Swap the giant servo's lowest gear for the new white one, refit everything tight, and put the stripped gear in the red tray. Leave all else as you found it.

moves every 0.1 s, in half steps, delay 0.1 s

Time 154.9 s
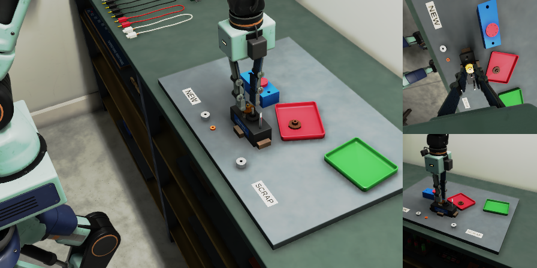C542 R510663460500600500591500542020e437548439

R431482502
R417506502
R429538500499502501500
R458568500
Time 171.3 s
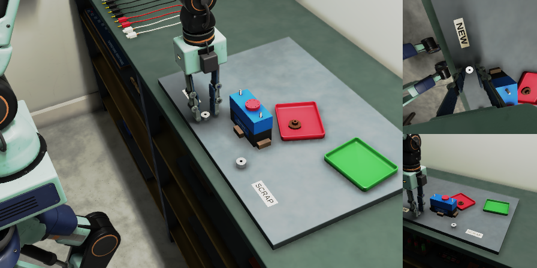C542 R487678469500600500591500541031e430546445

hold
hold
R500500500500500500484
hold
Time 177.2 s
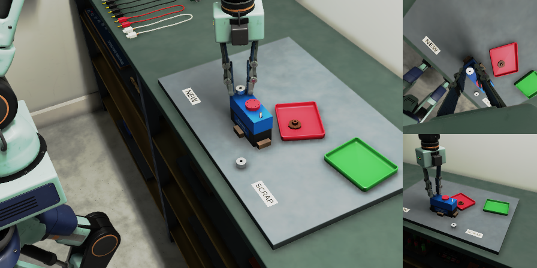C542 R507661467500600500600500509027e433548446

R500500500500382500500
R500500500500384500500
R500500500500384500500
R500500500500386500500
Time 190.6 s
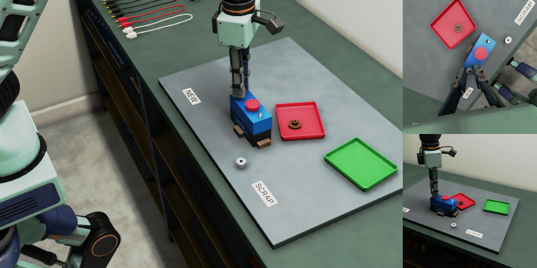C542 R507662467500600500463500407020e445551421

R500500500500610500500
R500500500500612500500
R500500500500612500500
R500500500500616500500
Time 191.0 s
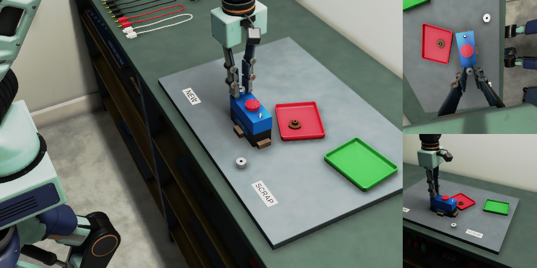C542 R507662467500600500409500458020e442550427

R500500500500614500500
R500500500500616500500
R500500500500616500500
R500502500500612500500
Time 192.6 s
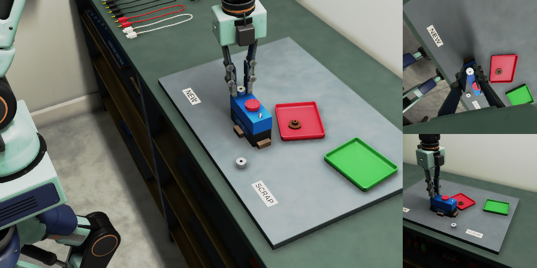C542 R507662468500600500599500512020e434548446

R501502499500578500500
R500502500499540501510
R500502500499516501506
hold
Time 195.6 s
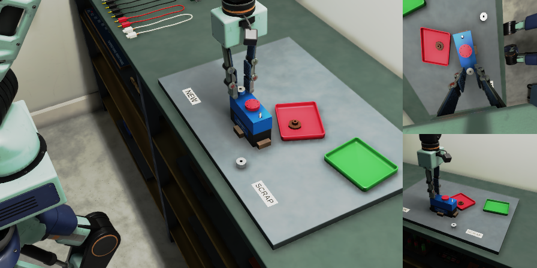C542 R507662467500600500416500446026e442550426

R500500500500390500490
R500500500500432500500
hold
hold
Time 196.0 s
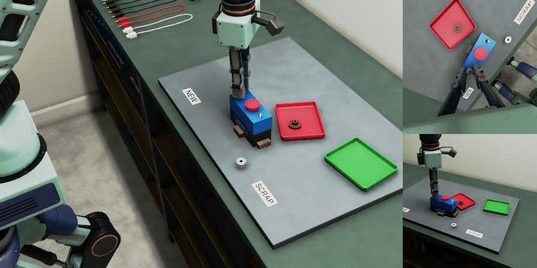C542 R507662467500600500464500407020e444551422

R500500500500508500500
R500500500500548500495
R500500500500590500500
R500500500500612500500
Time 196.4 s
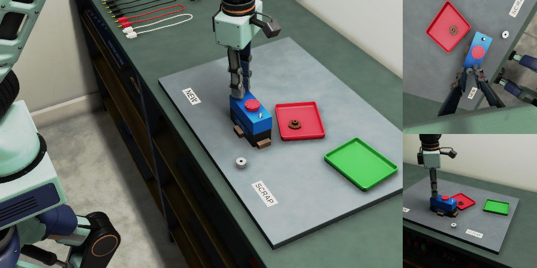C542 R507662467500600500442500418020e444551423

R501500501500614500500
R501500501500614500500
R499500501500612500500
R500500500500612500500
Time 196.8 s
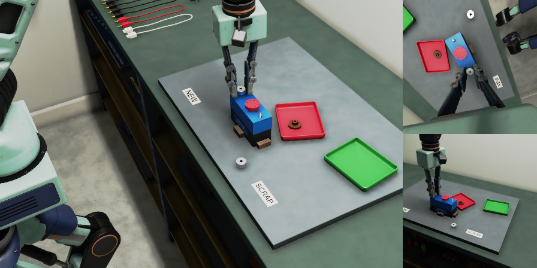C542 R507662467500600500400500490020e441549428

R500500500500614500500e492496517
R500502500500612500500
R500502500500614500500
R500502500500614500500
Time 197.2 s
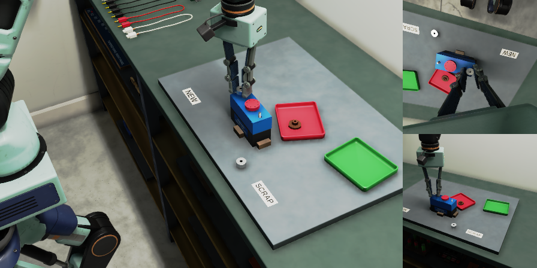C542 R507662467500600500427500569020e439548433

R501502499500614500500
R501502499500614500500
R501502499500614500500
R501502499500614500500
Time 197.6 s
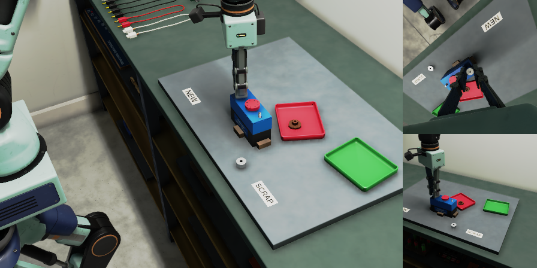C542 R507662467500600500504500600020e437548438

R501502499500616500500
R501502499500614500500
R501502499500614500500
R500502497500614500500
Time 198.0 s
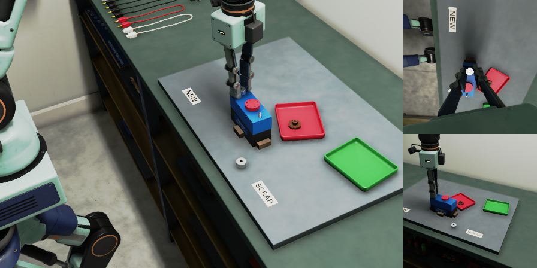C542 R507662468500600500579500562020e435548443

R500502497500616500500
R500502497500616500500
R500502497500606500500
R500502497500576500500
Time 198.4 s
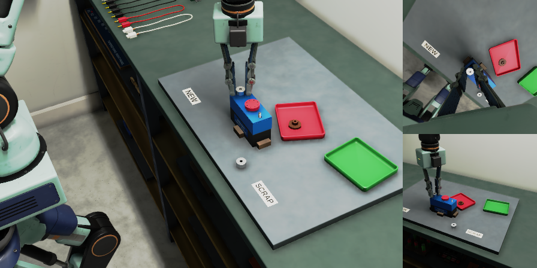C542 R507662468500600500598500481020e433548448

R501502499499542501510
R501502499499516501506
hold
hold
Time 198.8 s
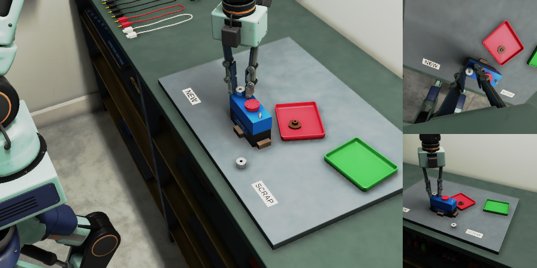C542 R507662467500600500589500454026e433549450

hold
hold
R500500500500452500500e504496482
R500500500500404500500
R500498497500386500500
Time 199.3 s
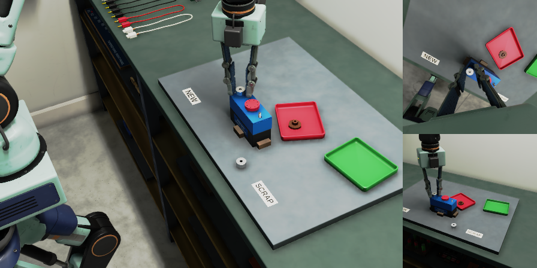C542 R507662467500600500597500477026e433548449

R500498500500384500500
R500500500500384500500
R500500500501382499500
R500500500500384500500
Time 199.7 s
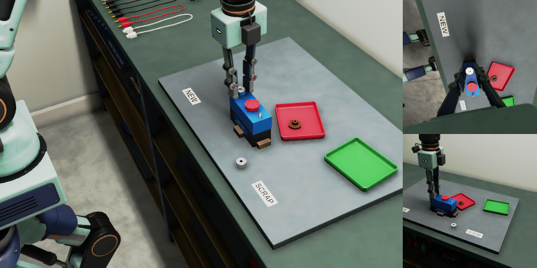C542 R507662467500600500580500560026e435548444

R500500500500382500500
R501500501500384500500
R500500500500386500500
R500500500500384500500
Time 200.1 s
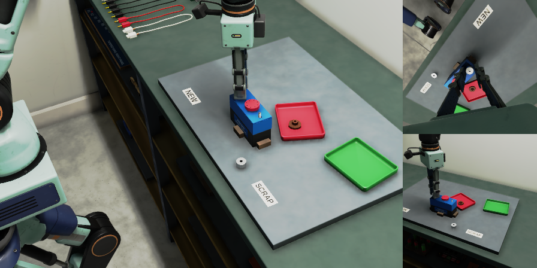C542 R507662467500600500505500600026e437548439

R500500500500384500500
R500500500500384500500
R500500500500386500500
R500500500500382500500
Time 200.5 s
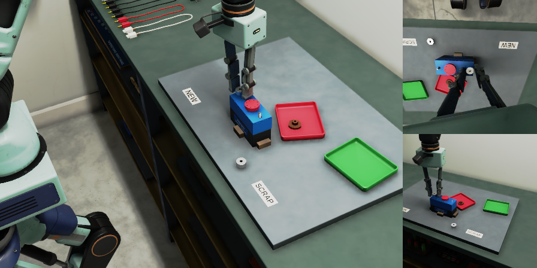C542 R507662467500600500427500568026e439548434

R500500500499384499500
R500500500499382499500e513506470
R500500500500384500500
R500500497500384500500
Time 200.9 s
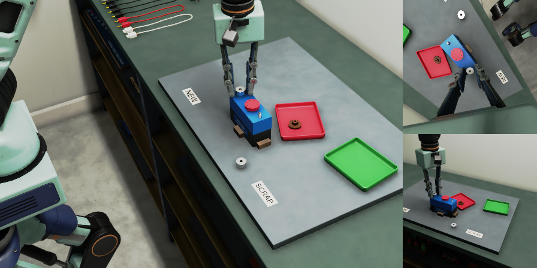C542 R507662468500600500401500487026e441549429

R500500500500384500500
R500498500500382500500
R501500499500394500490
R500500500500434500500
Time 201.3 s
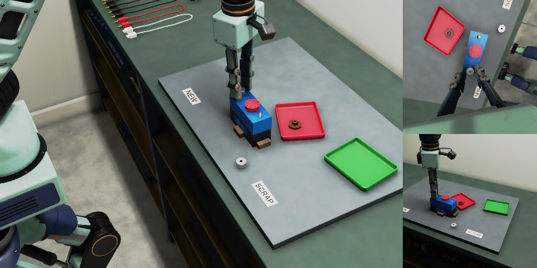C542 R507662467500600500446500416026e444551423

hold
hold
hold
R500500500500500500494
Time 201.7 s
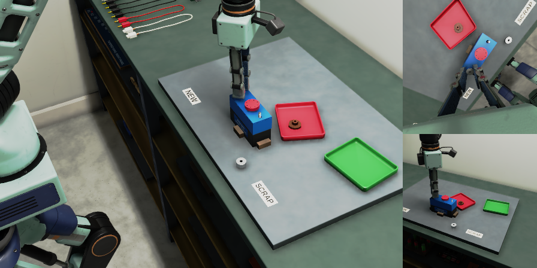C542 R507662467500600500464500407020e445551421

R500500500500508500500
R500500500500548500500
R500500500500590500500
R500500500500608500500
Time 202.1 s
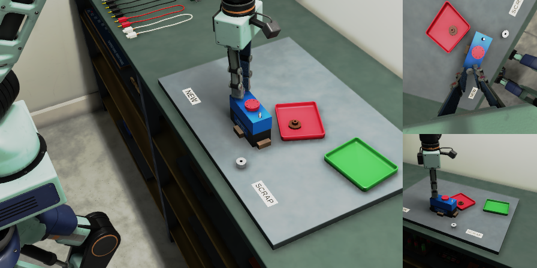C542 R507662467500600500442500418020e444551422

R500500500500614500500
R500500500500616500500
R500500500500612500500
R500500500500616500500
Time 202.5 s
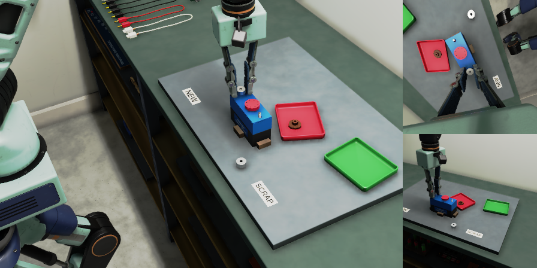C542 R507662467500600500401500490020e441549428

R500500500500614500500
R501500501500612500500
R501500501500612500500
R501500501500616500500
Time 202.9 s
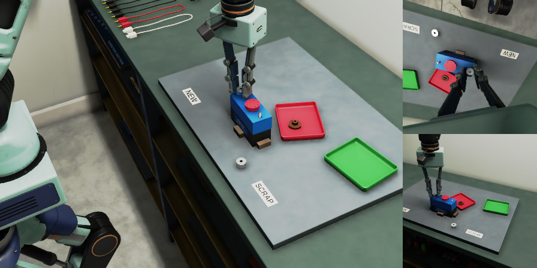C542 R507662467500600500428500569020e439548433

R500502500500612500500
R501502499500614500500
R501502499500616500500
R501502499500616500500
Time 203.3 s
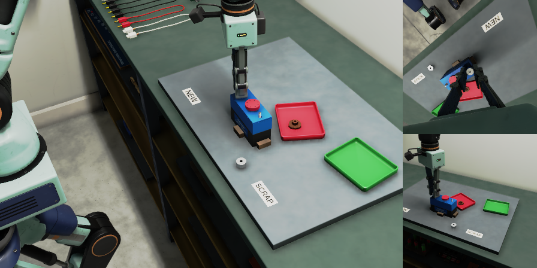C542 R507662468500600500505500600020e437548439

R501502499501614499500
R501502499501614499500e493500513
R503502497500616500500
R501502496500616500500
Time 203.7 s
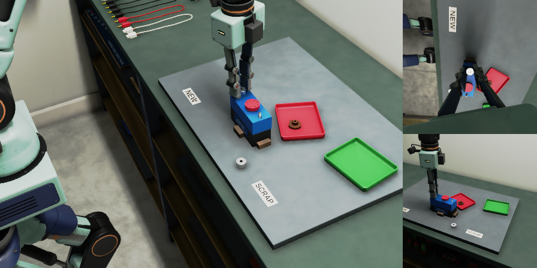C542 R507662468500600500579500562020e435548443

R501502496500614500500
R500502497500612500500
R500502497499610501500
R500502497499576501500
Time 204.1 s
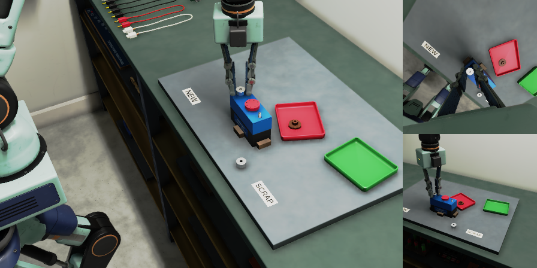C542 R507662468500600501598500481020e433548447

R500502497500540500510
R500502497499516499507
hold
hold
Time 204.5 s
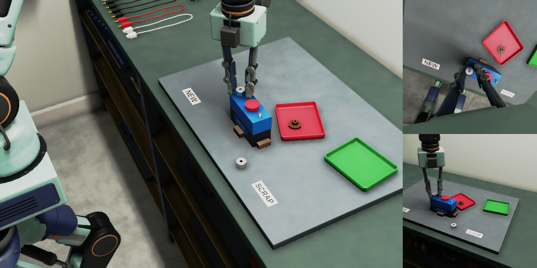C542 R507662467501600500589499454027e433548450

hold
hold
R499500501500452500500
R500500500499404501500
R501498499499388501500
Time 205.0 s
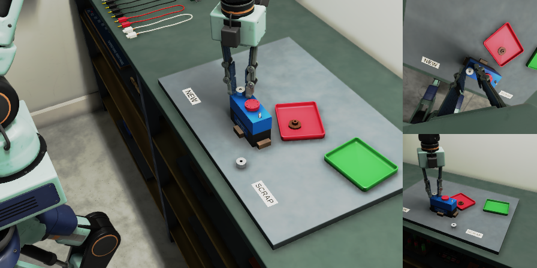C542 R507662468501600500594499467027e433548449

R500500500500388500500
R500500500500386500500
R499500499500386500500
R500500500500388500500
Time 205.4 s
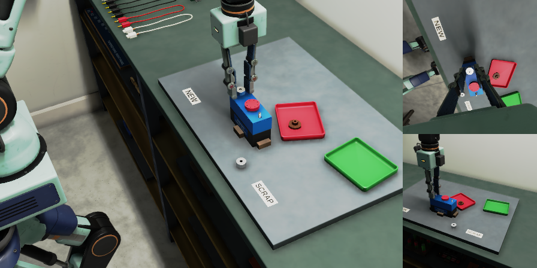C542 R507662467500600500587500550027e435548444

R500500500500386500500
R500500500500386500500
R500500500500384500500
R500498500499384501500
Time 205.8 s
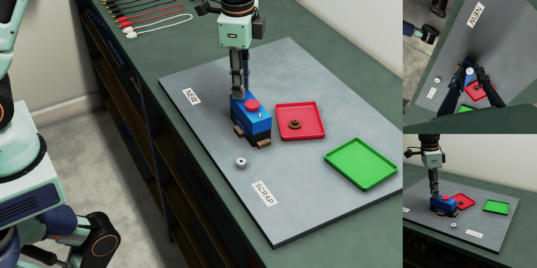C542 R507662467500600500521500598027e436548440

R500500500499392501489e513502473
R500500500500432500500
hold
hold
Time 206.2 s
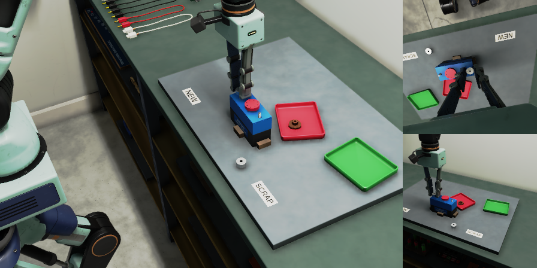C542 R507662467500600500451500587020e438548435

R500500500500508500500
R500500500500546500495
R500500500500588500500
R500500500501608501500
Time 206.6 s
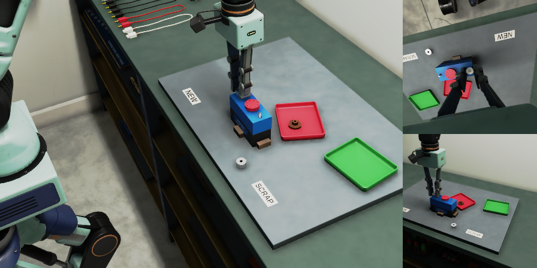C542 R507662467500600500462500592020e438548436

R500500500501608501500
R500500500500610500500
R500500500500610500500
R500500500500610500500
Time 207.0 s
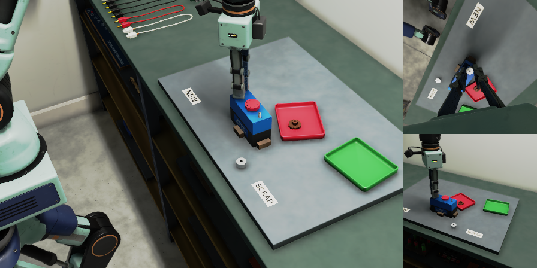C542 R507662467500600500542500591020e436548440

R500500500500608500500
R500500500500608500500
R500500500500610500500
R500500500500612500500
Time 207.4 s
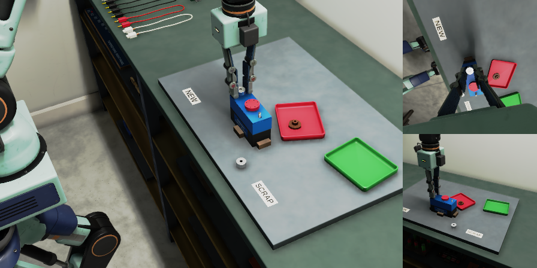C542 R507662467500600500595500531020e434548445

R500500500500606500500
R500500500499572501500
R500500500499540501510
R500500500500516500506
